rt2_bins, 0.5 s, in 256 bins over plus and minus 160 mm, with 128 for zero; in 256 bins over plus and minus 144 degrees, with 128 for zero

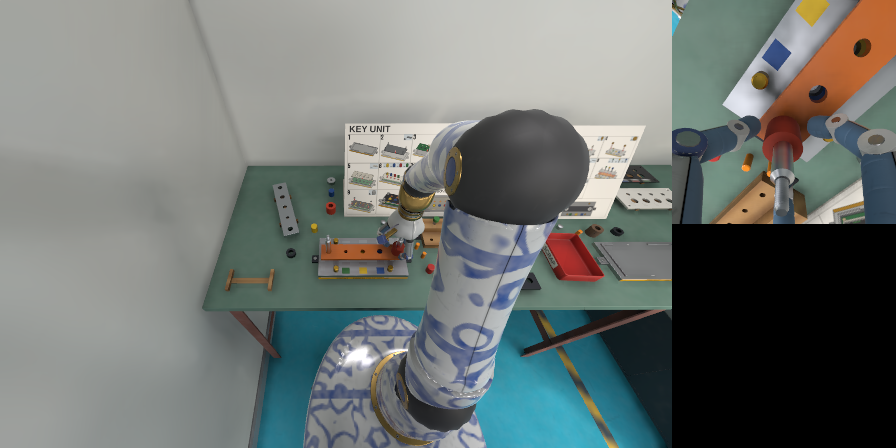R 412 -27 74, -1 0 -100, 99 17 -1, 47, tips 0 -32 147, 27 16 146, -27 16 147. Base. Camera 15 151 687, 61 0 -79, 0 -100 0

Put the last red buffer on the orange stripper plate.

0 133 133 188 128 128 129 162 128 126 128 129 129 128 126 129 128 128 128 128
